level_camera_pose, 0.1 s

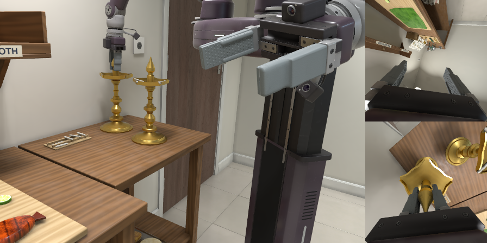R -276 135 1234, -2 100 0, 57 2 -82, 33. L 59 27 318, -86 31 -41, 47 12 -88, 94. Base. Camera 403, 1 28 96, 100 -5 0
R431534559498600500557502418033 L515507330414531459547512412094 B500500500

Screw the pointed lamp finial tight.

R432534559499600500541501409023 L515507330414531459547513412094
